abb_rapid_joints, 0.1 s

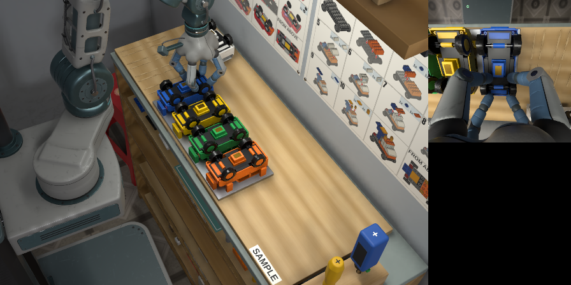R joints -54 43 7 123 4 50 -42, 459 173 96, -1 -4 -100, 64 76 -4, 47, tips 0 -32 156, 34 0 156, 0 34 156, -32 0 156. Torso joints 549. Base. Camera 51 -813 1135, 26 57 -78, 91 -42 0
MoveAbsJ [-53.6,43.4,7.5,123.3,3.5,50.3,-42.3], vmax, fine, tool0;
g_MoveTo 46.9;
Set_thumb [0.0,-32.0,156.0];
Set_index [34.1,0.0,155.7];
Set_middle [0.0,33.9,156.1];
Set_ring [-31.8,0.0,155.7];
Set_torso [548.7];
Set_base [0.0,0.0,0.0];

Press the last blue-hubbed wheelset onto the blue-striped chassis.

MoveAbsJ [-53.4,43.2,6.6,123.2,3.7,51.7,-42.5], vmax, fine, tool0;
g_MoveTo 32.4;
Set_thumb [0.0,-29.7,155.5];
Set_index [29.0,0.0,155.5];
Set_middle [0.0,28.9,155.5];
Set_ring [-28.6,0.0,155.5];
Set_torso [546.9];
Set_base [0.1,0.0,0.0];
